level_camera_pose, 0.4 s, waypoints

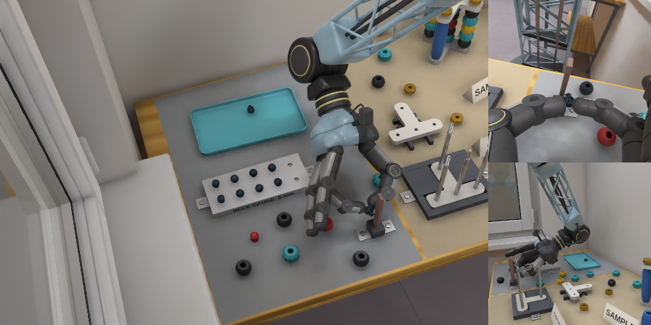R 142 882 587, 25 46 -85, -92 -16 -35, 7, tips 0 -17 158, 30 101 174, 0 14 161, -30 95 177. Base. Camera 1715, -6 78 62, 100 8 0
R535721397525546415408484465007t500500500i500500500m500500500r500500500 B500500500

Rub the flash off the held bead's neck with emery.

R536710397525546415408485465000t500510494m500484490r500500499
